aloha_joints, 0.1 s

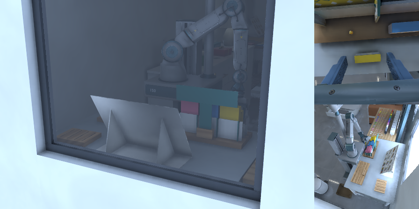R joints -108 49 -18 129 -18 6 113, 109 367 836, 27 0 -96, 1 -100 0, 72. Torso joints 614. Base. Camera 1992 940 1507, -84 -45 -29, -47 88 -1
[-1.888, 0.849, -0.319, 2.249, -0.312, 0.101, 1.966, 0.66, 0.614, 0.000, 0.000, 0.000]

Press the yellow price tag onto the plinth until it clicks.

[-1.888, 0.851, -0.319, 2.248, -0.312, 0.100, 1.966, 0.66, 0.614, 0.000, 0.000, 0.000]
